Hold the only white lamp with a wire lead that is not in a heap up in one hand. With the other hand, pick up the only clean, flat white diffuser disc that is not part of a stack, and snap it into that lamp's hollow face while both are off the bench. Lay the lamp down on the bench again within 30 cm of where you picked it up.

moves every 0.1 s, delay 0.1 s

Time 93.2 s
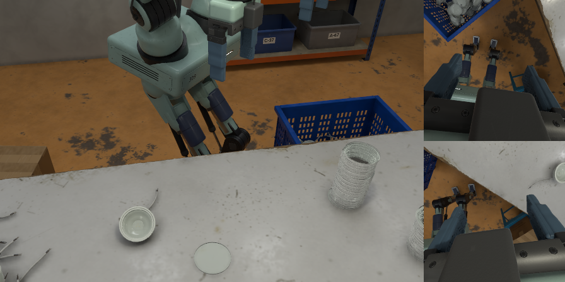C539 R509589415500600500444500417094e467530477 L562589488500600500444500417094e539532560

hold
R496503496500502500500 L498503495497502499500
R490508490500505500500 L494507487492504497500
R478518480500511500500 L488514475485509493500
R467526471500516500500 L482520462478513490500
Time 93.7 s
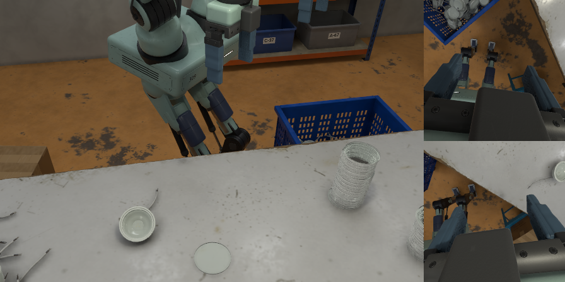C539 R506591413500600500440500420094e467531476 L560591485503600492441496420094e539531561

R458533463500521500500 L478525453472516487500
R454537458500523500500 L475527447469518486500
R453539456500524500500 L474527446467518485500
R452539456500524500500 L472526445467519485500
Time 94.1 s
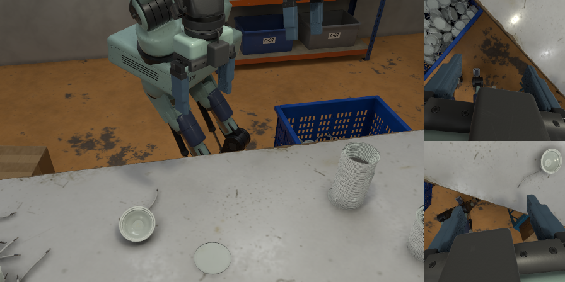C539 R492603399500600500422500438094e467536469 L553600468514590459425482437094e536528564

R456536460499522500500 L474523451469518487500
R463530467499519500500 L476519459474515490500
R469524473499515500500 L480517467479513492500
R473522475500514500500 L480517470481512493500
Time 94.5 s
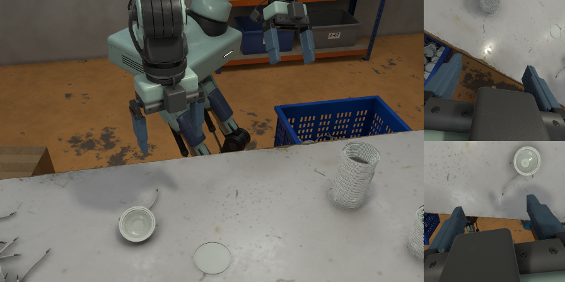C539 R478614387500600500409500458094e466545460 L545607453514570430412477459094e529528558

R469528472500515500500 L478518465479513491500e427515453
R465538468500517500500 L475518458474515488500e423531443
R467550470500516500500 L473517452469517486500e434548438
R473557476500513500500 L472517450466518485500
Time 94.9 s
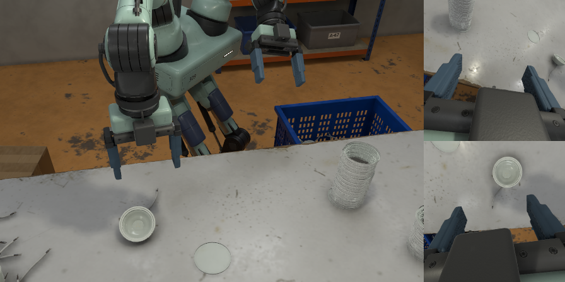C539 R467625377500600500403500476094e464558451 L536614440508547412404479481094e505536540

R484554485500509500500 L471519452466518485500
R492543492 L471521455467518485500
R498527497 L475519463472515488500
L480516471478512491500
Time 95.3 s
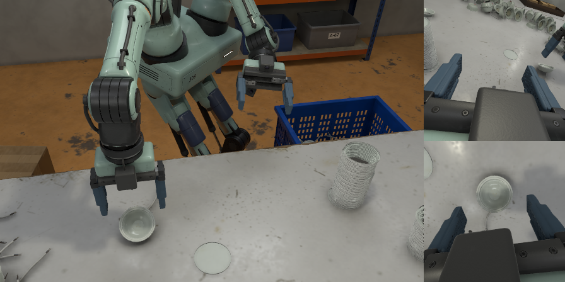C539 R463641373500600501401500483094e463568447 L526621424492512401400494507094e498559523

L488509483486507495500e502537483
L494505492
hold
hold
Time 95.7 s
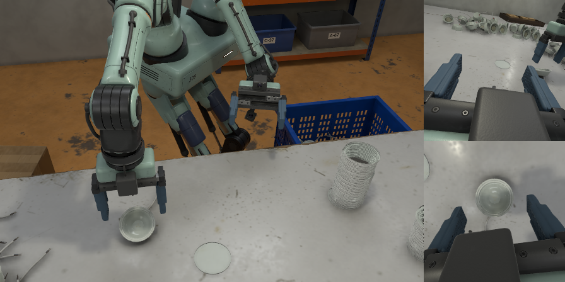C539 R463642373500600500401500483094e463569446 L523623420487500401401500513094e499569518

hold
R500511501
R500521501500501500500
R500530502
R500530501
